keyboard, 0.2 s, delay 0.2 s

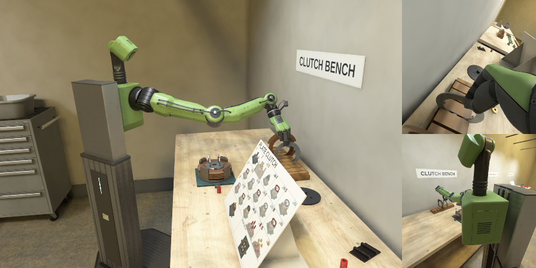R 394 505 1323, 21 98 2, 12 0 -99, 0, tips 12 41 124, 17 53 125, 2 53 124, -10 41 59. Base. Camera 646, -2 32 95, 100 5 0

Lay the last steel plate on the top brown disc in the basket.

> r17 l1
